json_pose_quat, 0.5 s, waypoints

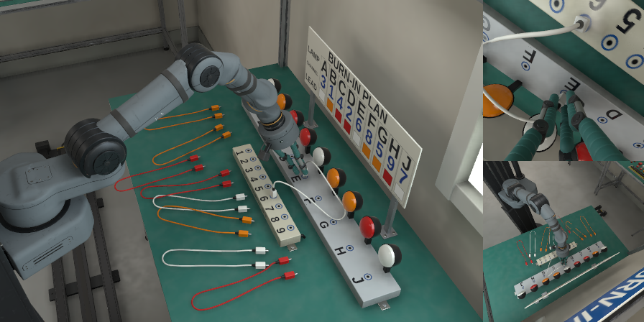R 748 -186 865, 32 -27 -91, -71 56 -42, 17. Base. Camera -146 -888 1945, 50 54 -68, 72 -69 -2
{"arm": {"position": [0.748, -0.186, 0.865], "rotation": [0.089, -0.426, 0.879, -0.196], "gripper": 0.017}, "base": [0.000, 0.000, 0.000]}

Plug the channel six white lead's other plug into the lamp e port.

{"arm": {"position": [0.748, -0.186, 0.850], "rotation": [0.087, -0.426, 0.879, -0.195], "gripper": 0.008}}
